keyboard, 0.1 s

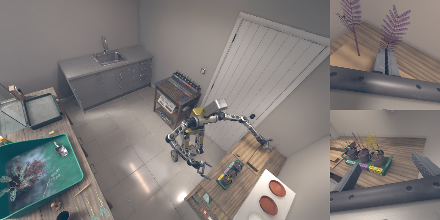R 567 1288 448, 91 26 -33, -35 0 -94, 110. L 1443 1390 771, 79 42 -44, -48 0 -88, 3. Base. Camera 1475, 8 73 68, 99 -11 0

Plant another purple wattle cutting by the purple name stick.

L> r1 z3
